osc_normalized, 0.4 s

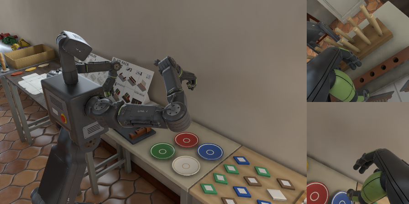R 476 -286 345, 17 -1 -98, 98 -8 17, 44, tips 15 17 124, 24 76 126, 6 77 125, -10 40 66, -21 39 60. L 454 387 69, 18 1 -98, 98 2 18, 53, tips 15 -13 124, 24 -81 125, 6 -81 125, -10 -40 66, -21 -39 60. Base. Camera -495 -1107 998, 59 64 -49, 73 -69 -3

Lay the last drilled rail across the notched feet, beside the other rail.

[0.000, 0.000, 0.000, 0.000, 0.000, 0.000, 0.08, 0.000, 0.000, 0.000, 0.000, 0.000, 0.000, 0.000, 0.000, 0.000, 0.000, 0.000, 0.000, 0.000, 0.000, 0.000, -0.002, 0.012, -0.106, 0.000, 0.000, 0.000, 0.12, -0.001, -0.039, 0.000, 0.000, 0.032, 0.000, 0.000, 0.032, 0.000, 0.000, 0.000, 0.000, 0.000, 0.000, 0.000, 0.000, 0.000, 0.000]
